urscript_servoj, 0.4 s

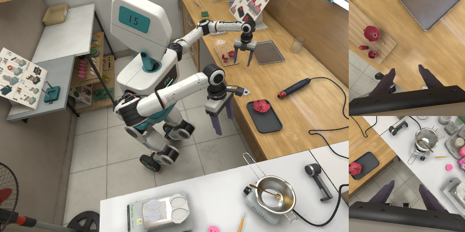R joints 136 22 -111 81 -62 89 61, 515 -116 279, 26 -3 -96, -14 -99 0, 86. L joints 80 84 -66 93 90 -104 -81, 391 527 91, 0 0 -100, 100 2 0, 82. Torso joints 202. Base. Camera 639 -584 990, -39 46 -80, 85 51 -12
servoj([2.3719, 0.3792, -1.9289, 1.4184, -1.0820, 1.5475, 1.0679]) # right
rq_move(83) # right
servoj([1.3957, 1.4741, -1.1476, 1.6165, 1.5661, -1.8154, -1.4114]) # left
rq_move(92) # left
set_torso([0.202])
set_base([0.000, 0.000, 0.0000])

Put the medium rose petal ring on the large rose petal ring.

servoj([1.3514, 1.6698, -1.1472, 1.5543, 1.5889, -1.7766, -1.5783]) # left
rq_move(104) # left
set_base([0.000, 0.000, -0.0003])
